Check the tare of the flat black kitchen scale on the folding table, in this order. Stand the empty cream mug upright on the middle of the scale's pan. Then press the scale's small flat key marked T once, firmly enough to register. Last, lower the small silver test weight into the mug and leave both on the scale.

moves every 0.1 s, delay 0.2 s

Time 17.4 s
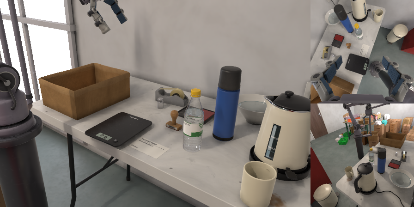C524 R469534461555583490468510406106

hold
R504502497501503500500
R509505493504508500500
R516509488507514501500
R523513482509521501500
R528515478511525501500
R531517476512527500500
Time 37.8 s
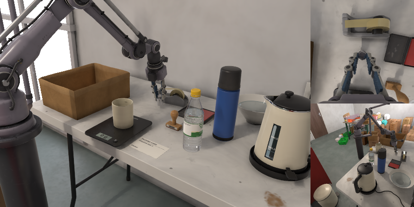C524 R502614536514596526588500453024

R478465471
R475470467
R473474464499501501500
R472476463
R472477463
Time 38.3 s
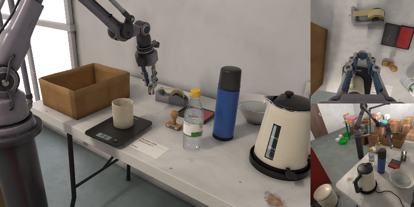C524 R490596520513596525588500452024

R471478462499501500500
R471480462
R471481461499501501500
R472485463499501501500
R477497470499501501500
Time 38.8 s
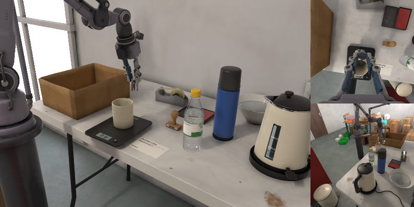C524 R474584499513596523587500451024

R485510480
R492514489499500501500
R497512496
R500507500
R500503501
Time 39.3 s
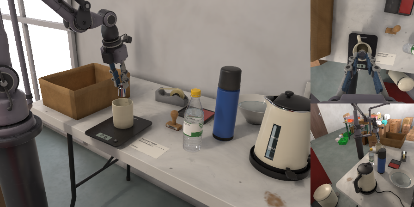C524 R467588489512597522587500450024

hold
R500500500
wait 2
R501508501
R502518502
R502523503
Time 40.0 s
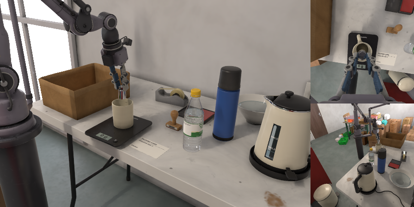C524 R467589489512597522587500450024

R501523503
R501523502
R501523502
R501524502
R501523502
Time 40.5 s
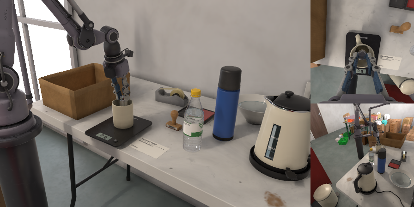C524 R468602490512597522587500450024

R501520501
R501516501
R501509501
hold
hold
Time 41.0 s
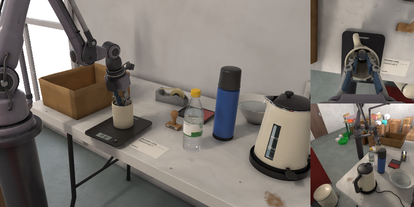C524 R468613491512597522587500450024

hold
R500500500
R499501500
R499502500
R499503500
R500504500
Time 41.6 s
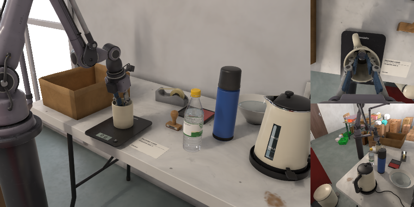C524 R468614491512597522587500450024

R500504500
R500499500
hold
R500500500
hold
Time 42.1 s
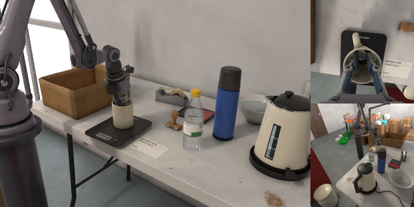C524 R468615491512597522587500450024

hold
hold
R500500500500500500510
R500500500500500500505
hold
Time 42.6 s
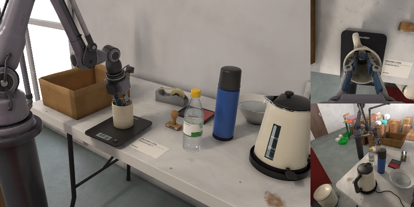C524 R468615491512597522587500450024

R500495500
R500489499
R499482498
R499476497
R498474497
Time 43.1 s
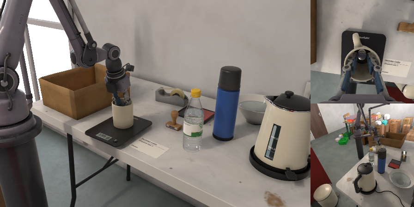C524 R468612491512597522587500450029

R498474497
R499478498
R500484500
R500491500
R500497500
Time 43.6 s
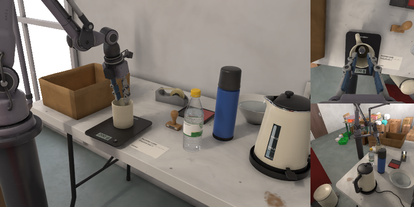C524 R467599490512597522587500450029

R500499500
hold
R500500500500500500540
R499496499501500499540
R498490497503500498540
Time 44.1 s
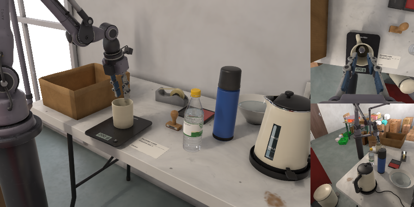C524 R467597490512597522587500450032

R497482494505500497540
R495475491507500496534
R494473490508500495500
R495474490508500495500
R496479492506500496500
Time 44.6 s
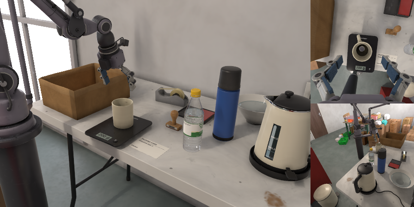C524 R465587486518593531587500450106

R497485495504500497500
R498491498503500498500
hold
hold
hold
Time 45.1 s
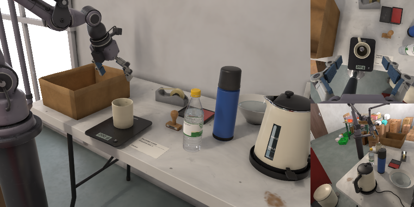C524 R464579484522590538587500450106

hold
R500500499
hold
hold
hold
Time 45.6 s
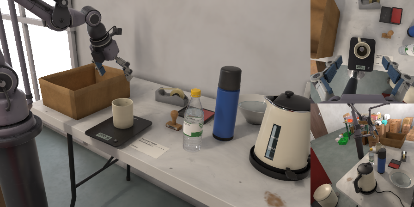C524 R464579484522590538587500450106

hold
hold
hold
hold
hold
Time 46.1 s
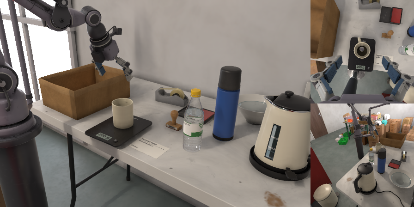C524 R464579484522590538587500450106

done
